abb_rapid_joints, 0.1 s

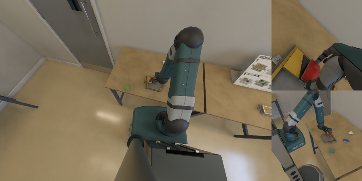R joints -1 47 131 -37 5, 498 25 47, 2 6 -100, 100 -6 2, 37, tips 15 10 124, 16 79 126, 6 45 63. Torso joints 771. Base. Head 5 66. Camera -1 178 849, 41 4 -91, 9 -100 0
MoveAbsJ [-0.9,47.5,131.4,-37.1,5.4], vmax, fine, tool0;
g_MoveTo 37.0;
Set_thumb [14.9,10.1,124.5];
Set_index [15.5,79.3,125.7];
Set_middle [6.3,44.9,62.8];
Set_torso [770.5];
Set_base [0.0,0.0,0.0];
Set_head [5.2,65.8];

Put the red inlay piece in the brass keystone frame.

MoveAbsJ [2.1,48.2,131.4,-37.8,5.4], vmax, fine, tool0;
g_MoveTo 22.0;
Set_thumb [15.3,21.5,123.6];
Set_index [16.4,67.5,124.5];
Set_middle [6.3,45.0,62.8];
Set_base [-0.1,0.0,0.0];
